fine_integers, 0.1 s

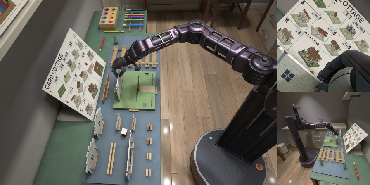R 294 -709 137, 8 -11 -99, 56 -81 14, 0, tips 12 34 103, 19 45 105, 5 45 104, -9 36 47, -18 35 42. Base. Camera 744 -189 877, -45 -40 -80, -61 79 -5
29384,-70943,13730,28726,8975,645,0,1229,3443,10341,1933,4461,10492,518,4465,10443,-856,3632,4688,-1824,3535,4239,0,0,0

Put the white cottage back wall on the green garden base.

29209,-71036,12769,28733,8990,679,16,1751,6841,8146,1602,2720,9557,359,2770,9352,-886,3573,4666,-1789,3536,4230,-6,-9,0
